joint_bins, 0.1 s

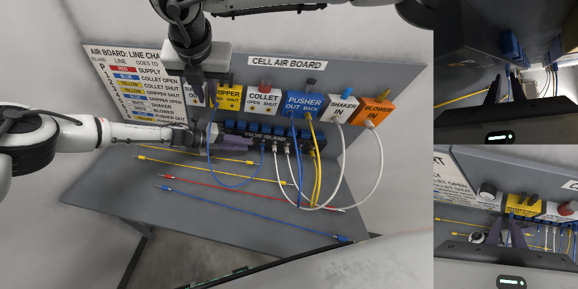R joints 123 17 -104 94 -89 89 -83, 532 -82 262, 46 -20 -86, -39 -92 0, 24. L joints 91 1 -130 67 40 35 137, 488 -213 78, -6 -94 -32, -13 -31 94, 24. Torso joints 336. Base. Head -13 47. Camera 148 -18 484, 66 -16 -73, -23 -97 0

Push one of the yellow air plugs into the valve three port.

130 133 128 135 128 129 132 48 128 124 128 127 127 128 129 48 128 131 128 131 128 128
